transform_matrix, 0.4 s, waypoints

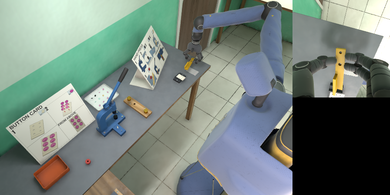R 694 -457 46, 1 0 -100, -96 -27 -1, 19, tips 0 -23 159, 15 18 159, -15 18 160. Camera -38 702 1238, 47 -41 -78, -69 -73 -3
matrix: 0.266 -0.964 0.005 0.694 -0.964 -0.266 0.005 -0.457 -0.003 -0.006 -1.000 0.046; gripper: 0.019; thumb: 0.000 -0.023 0.159; index: 0.015 0.018 0.159; middle: -0.015 0.018 0.160

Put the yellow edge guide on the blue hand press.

matrix: 0.266 -0.964 0.003 0.694 -0.964 -0.266 0.006 -0.456 -0.005 -0.004 -1.000 0.048; gripper: 0.004; thumb: 0.000 -0.012 0.152; index: 0.015 0.010 0.156; middle: -0.015 0.010 0.155
